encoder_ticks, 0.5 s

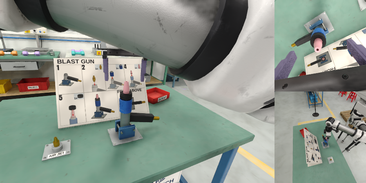R joints -71 105 77 121 70 93 151, 629 52 243, 0 -1 -100, 39 92 -1, 110. Torso joints 652. Base. Camera 218 242 373, 80 -47 -37, -49 -87 6
1235,3245,2921,3428,2843,3103,3767,110,652,0,0,2048

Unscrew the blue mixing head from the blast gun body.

1247,3170,3012,3473,2956,3059,3919,70,652,0,0,2048
